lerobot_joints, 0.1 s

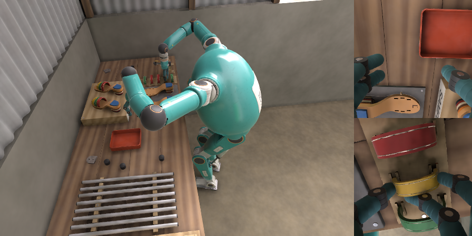R joints 89 85 -74 123 -93 76 -41, 424 -275 35, 1 0 -100, 18 -98 0, 30, tips 0 -30 145, 12 38 147, -12 -4 144. L joints 117 98 -78 127 -70 90 74, 385 294 200, -1 0 -100, 95 32 -1, 73, tips 0 46 145, 12 -44 146, -12 -44 147. Torso joints 405. Base. Camera -45 1010 956, 21 -67 -71, -97 -25 -4
{"right_j1.pos": 89.2, "right_j2.pos": 84.6, "right_j3.pos": -74.4, "right_j4.pos": 122.6, "right_j5.pos": -93.4, "right_j6.pos": 75.6, "right_j7.pos": -40.5, "right_grip.pos": 24, "right_thumb_x.pos": 0.0, "right_thumb_y.pos": -30.2, "right_thumb_z.pos": 145.0, "right_index_x.pos": 11.5, "right_index_y.pos": 37.5, "right_index_z.pos": 146.7, "right_middle_x.pos": -11.5, "right_middle_y.pos": -4.4, "right_middle_z.pos": 143.9, "left_j1.pos": 117.2, "left_j2.pos": 98.3, "left_j3.pos": -77.8, "left_j4.pos": 127.0, "left_j5.pos": -69.7, "left_j6.pos": 90.2, "left_j7.pos": 73.7, "left_grip.pos": 58, "left_thumb_x.pos": 0.0, "left_thumb_y.pos": 45.7, "left_thumb_z.pos": 145.4, "left_index_x.pos": 11.5, "left_index_y.pos": -44.4, "left_index_z.pos": 146.4, "left_middle_x.pos": -11.5, "left_middle_y.pos": -44.5, "left_middle_z.pos": 146.5, "t1.pos": 405.0, "forward.pos": 0.0, "left.pos": 0.0, "turn_left.pos": 0.0}

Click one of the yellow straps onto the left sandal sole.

{"right_j1.pos": 91.8, "right_j2.pos": 85.8, "right_j3.pos": -72.3, "right_j4.pos": 123.5, "right_j5.pos": -89.9, "right_j6.pos": 78.6, "right_j7.pos": -40.6, "right_grip.pos": 12, "right_thumb_x.pos": 0.0, "right_thumb_y.pos": -18.4, "right_thumb_z.pos": 142.2, "right_index_x.pos": 11.5, "right_index_y.pos": 22.3, "right_index_z.pos": 144.5, "right_middle_x.pos": -11.5, "right_middle_y.pos": -6.2, "right_middle_z.pos": 143.1, "left_j1.pos": 117.2, "left_j2.pos": 98.4, "left_j3.pos": -77.8, "left_j4.pos": 127.1, "left_j5.pos": -69.7, "left_j6.pos": 90.2, "left_j7.pos": 73.7, "left_grip.pos": 58, "left_thumb_x.pos": 0.0, "left_thumb_y.pos": 45.9, "left_thumb_z.pos": 145.8, "left_index_x.pos": 11.5, "left_index_y.pos": -44.3, "left_index_z.pos": 146.4, "left_middle_x.pos": -11.5, "left_middle_y.pos": -44.4, "left_middle_z.pos": 146.6, "t1.pos": 405.1, "forward.pos": -0.1, "left.pos": -0.1, "turn_left.pos": 0.0}
